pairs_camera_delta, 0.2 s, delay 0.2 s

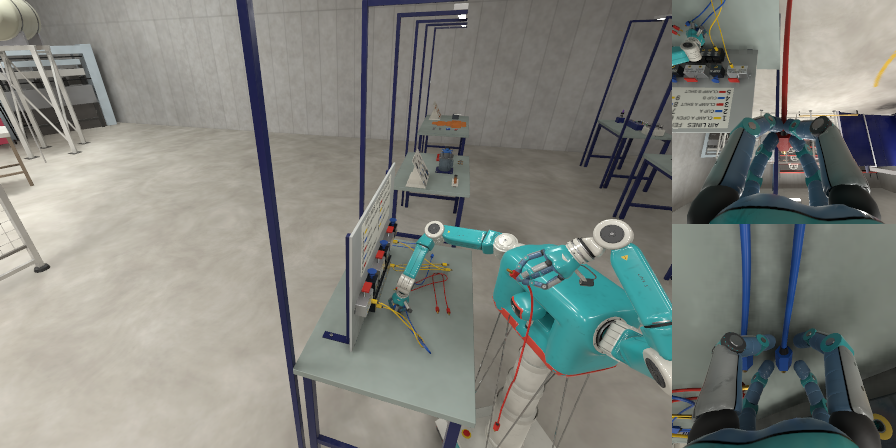R 318 437 1710, -7 74 67, -89 -34 29, 34, tips 0 -22 122, 23 0 122, 0 26 123, -25 0 123. L 488 142 858, -63 55 54, 28 82 -50, 11, tips 0 8 120, 9 0 122, 0 -17 123, -16 0 123. Base. Camera 1230, -2 -88 -48

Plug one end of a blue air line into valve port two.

R: position x=+1 y=+4 z=-3 rotation rx=+0.0 ry=+0.5 rz=+0.2 grip=-2 thumb thumb_x=+0 thumb_y=+0 thumb_z=+2 index index_x=-1 index_y=+0 index_z=+1 middle middle_x=+0 middle_y=-5 middle_z=+0 ring ring_x=+5 ring_y=+0 ring_z=+0 | L: position x=-1 y=+0 z=+0 rotation rx=+0.0 ry=+0.0 rz=-0.1 grip=-11 thumb thumb_x=+0 thumb_y=-24 thumb_z=-20 index index_x=-37 index_y=+0 index_z=-37 middle middle_x=+0 middle_y=+40 middle_z=-36 ring ring_x=+40 ring_y=+0 ring_z=-35 | base forward=+0 left=+0 turn_left=+0.0
